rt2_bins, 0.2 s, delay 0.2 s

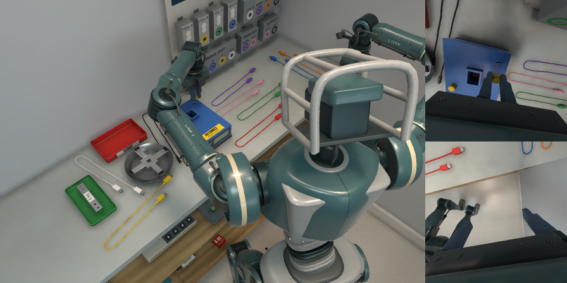R 463 -342 209, -1 0 -100, 50 -87 0, 110. L 601 208 124, 0 0 -100, 49 -87 0, 17. Base. Camera -384 357 1003, 64 -14 -76, -23 -97 -2

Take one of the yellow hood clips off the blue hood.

0 128 128 128 128 128 128 0 95 115 124 128 128 128 255 128 128 128
